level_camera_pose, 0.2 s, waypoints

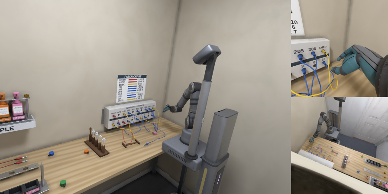R 251 556 1591, -63 67 38, 28 -26 92, 15, tips 13 20 105, 12 59 105, 5 36 62. Base. Camera 777, 3 26 96, 99 -11 0
R563639648437567538528474592015t500500500i500500500m500500500 B500500500

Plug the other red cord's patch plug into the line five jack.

Rt500499500 B500524500
